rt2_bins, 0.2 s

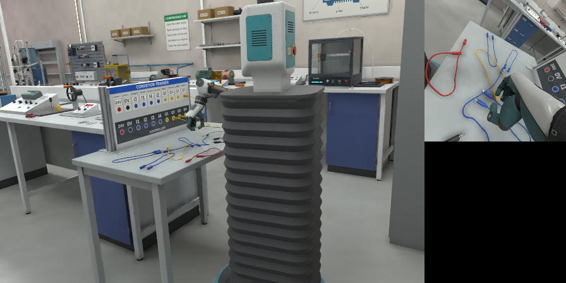R 452 -261 862, -9 -4 -99, 47 88 -8, 8, tips 18 30 107, 18 64 107, 6 44 74, -10 40 66, -21 39 60. Base. Camera -411 1324 1256, 43 -87 -25, -90 -43 -6

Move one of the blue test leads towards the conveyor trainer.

0 121 123 126 129 131 100 231 128 128 128 128 128 128 128 128 128 128 128 128 128 128 128 128 128 128
